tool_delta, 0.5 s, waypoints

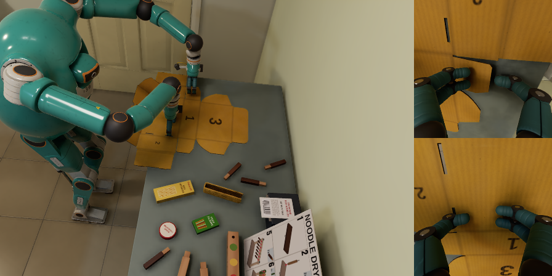R -47 1103 940, 0 100 1, 4 -1 100, 41, tips 0 -30 129, 12 28 130, -12 28 130. L 39 1093 1170, 3 99 -14, 6 14 99, 38, tips 0 27 129, 12 -28 131, -12 -28 131. Base. Camera 1956, 8 77 63, 100 -10 0

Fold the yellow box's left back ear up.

R503499515502501499512t500498503i500511505m500508504 L499470505500500500502t500502500i500500501m500500501 B500500500
